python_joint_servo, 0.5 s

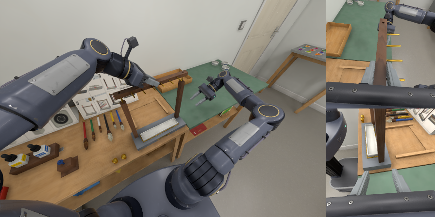R joints 79 52 74 66 -17 99 -104, 421 -431 994, 4 80 -60, 100 -1 5, 50. L joints -57 26 -24 78 37 60 119, 415 -160 1231, 7 -77 -63, -99 -10 1, 24. Torso joints 492. Base. Camera 44 -35 1503, 60 -27 -75, -41 -91 0
right.servo_j([1.373, 0.916, 1.299, 1.158, -0.301, 1.732, -1.821])
right.gripper.move(0.050)
left.servo_j([-0.996, 0.446, -0.424, 1.354, 0.646, 1.054, 2.072])
left.gripper.move(0.024)
torso.move(0.492)
base.move(0.000, 0.000, 0.000)

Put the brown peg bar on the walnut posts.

left.servo_j([-0.983, 0.445, -0.412, 1.417, 0.665, 1.003, 2.025])
left.gripper.move(0.000)
